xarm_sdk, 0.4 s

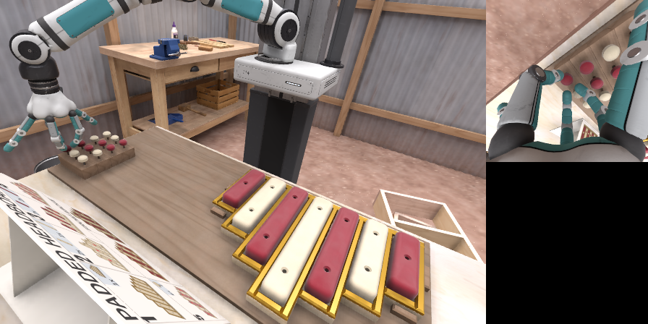R 689 -325 91, 0 0 -100, 0 100 0, 29, tips 0 -23 147, 113 -36 129, 13 18 147, -13 18 147, -113 -37 129. Base. Camera 961 424 474, -73 -41 -54, -54 84 9
arm.set_servo_cartesian([689.3, -324.6, 91.4, 179.9, -0.2, 179.9])
arm.set_gripper_position(156)
arm.move_thumb(0.0, -22.5, 146.6)
arm.move_index(112.7, -36.2, 129.2)
arm.move_middle(13.1, 18.1, 146.8)
arm.move_ring(-13.2, 18.3, 146.7)
arm.move_little(-113.0, -36.9, 129.0)
base.move(0.0, 0.0, 0.0)

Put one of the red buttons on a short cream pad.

arm.set_servo_cartesian([690.4, -324.3, 74.9, 180.0, -0.1, 179.9])
arm.move_thumb(0.0, -22.7, 146.7)
arm.move_index(112.0, -36.9, 129.9)
arm.move_middle(13.1, 17.9, 146.5)
arm.move_ring(-13.3, 18.1, 146.4)
arm.move_little(-113.5, -36.3, 129.4)
base.move(-0.1, -0.1, 0.0)
